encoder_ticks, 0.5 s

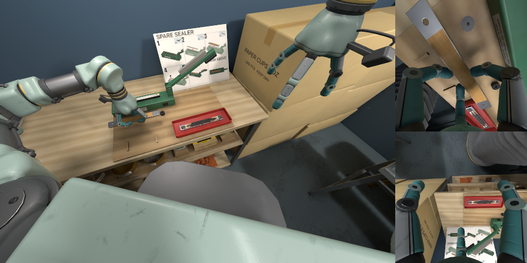R joints 113 36 -80 106 -116 136 114, 423 -159 329, 0 0 -100, 0 100 0, 142, tips 0 -82 147, 71 41 147, -71 41 147. L joints 76 70 -80 116 -130 109 42, 409 374 70, 0 0 -100, 86 52 0, 34, tips 0 27 132, 20 -13 131, -20 -13 131. Torso joints 361. Base. Camera 95 16 544, 55 12 -83, 21 -98 0
3338,2457,1140,3250,733,3598,3345,142,0,-82,147,71,41,147,-71,41,147,2915,2846,1140,3368,564,3284,2525,34,0,27,132,20,-13,131,-20,-13,131,361,0,0,2048

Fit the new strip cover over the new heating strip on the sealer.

3338,2457,1140,3250,733,3598,3346,142,0,-82,147,71,41,147,-71,41,147,3051,2801,1113,3088,564,3390,2237,19,0,22,130,20,-9,130,-20,-9,130,361,0,0,2048
